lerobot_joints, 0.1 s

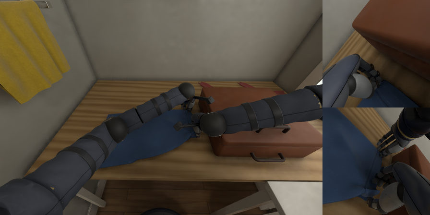R joints 111 33 -126 126 -134 69 -80, 488 -122 829, 7 -13 -99, 99 9 6, 33, tips 15 23 124, 21 71 125, 4 71 125, -13 71 122, -28 73 109. L joints 65 -1 -62 68 32 -74 40, 637 -101 815, 0 0 -100, -95 33 0, 0, tips 14 -47 121, 22 -54 126, 5 -55 125, -13 -49 122, -28 -51 110. Torso joints 581. Base. Head 6 43. Camera 132 8 1298, 73 7 -68, 10 -100 0
{"right_j1.pos": 110.7, "right_j2.pos": 32.7, "right_j3.pos": -126.1, "right_j4.pos": 126.0, "right_j5.pos": -133.9, "right_j6.pos": 68.9, "right_j7.pos": -80.0, "right_grip.pos": 35, "right_thumb_x.pos": 14.8, "right_thumb_y.pos": 22.6, "right_thumb_z.pos": 124.5, "right_index_x.pos": 21.2, "right_index_y.pos": 70.5, "right_index_z.pos": 125.2, "right_middle_x.pos": 4.1, "right_middle_y.pos": 70.9, "right_middle_z.pos": 125.4, "right_ring_x.pos": -12.7, "right_ring_y.pos": 71.5, "right_ring_z.pos": 121.7, "right_little_x.pos": -27.9, "right_little_y.pos": 73.3, "right_little_z.pos": 109.1, "left_j1.pos": 64.6, "left_j2.pos": -1.4, "left_j3.pos": -62.5, "left_j4.pos": 67.8, "left_j5.pos": 31.7, "left_j6.pos": -74.5, "left_j7.pos": 40.1, "left_grip.pos": 0, "left_thumb_x.pos": 14.0, "left_thumb_y.pos": -46.7, "left_thumb_z.pos": 121.1, "left_index_x.pos": 21.7, "left_index_y.pos": -54.2, "left_index_z.pos": 125.6, "left_middle_x.pos": 5.1, "left_middle_y.pos": -55.1, "left_middle_z.pos": 124.8, "left_ring_x.pos": -13.0, "left_ring_y.pos": -49.2, "left_ring_z.pos": 122.1, "left_little_x.pos": -28.0, "left_little_y.pos": -50.8, "left_little_z.pos": 109.6, "t1.pos": 581.0, "forward.pos": 0.0, "left.pos": 0.0, "turn_left.pos": 0.0, "pan.pos": 5.6, "tilt.pos": 43.1}

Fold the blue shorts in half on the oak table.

{"right_j1.pos": 110.2, "right_j2.pos": 33.4, "right_j3.pos": -126.1, "right_j4.pos": 126.0, "right_j5.pos": -135.7, "right_j6.pos": 68.0, "right_j7.pos": -79.6, "right_grip.pos": 39, "right_thumb_x.pos": 14.9, "right_thumb_y.pos": 20.8, "right_thumb_z.pos": 124.3, "right_index_x.pos": 20.9, "right_index_y.pos": 72.8, "right_index_z.pos": 125.2, "right_middle_x.pos": 4.0, "right_middle_y.pos": 72.9, "right_middle_z.pos": 125.4, "right_ring_x.pos": -12.7, "right_ring_y.pos": 73.5, "right_ring_z.pos": 121.7, "right_little_x.pos": -27.9, "right_little_y.pos": 75.2, "right_little_z.pos": 109.1, "left_j1.pos": 64.5, "left_j2.pos": -1.5, "left_j3.pos": -62.6, "left_j4.pos": 67.4, "left_j5.pos": 31.6, "left_j6.pos": -74.2, "left_j7.pos": 40.0, "left_grip.pos": 0, "left_thumb_x.pos": 21.1, "left_thumb_y.pos": -79.3, "left_thumb_z.pos": 100.1, "left_index_x.pos": 19.2, "left_index_y.pos": -30.6, "left_index_z.pos": 113.3, "left_middle_x.pos": 4.5, "left_middle_y.pos": -44.0, "left_middle_z.pos": 119.5, "left_ring_x.pos": -13.0, "left_ring_y.pos": -48.8, "left_ring_z.pos": 122.0, "left_little_x.pos": -27.8, "left_little_y.pos": -51.6, "left_little_z.pos": 109.6, "t1.pos": 580.8, "forward.pos": 0.1, "left.pos": 0.0, "turn_left.pos": 0.0, "pan.pos": 5.6, "tilt.pos": 43.1}
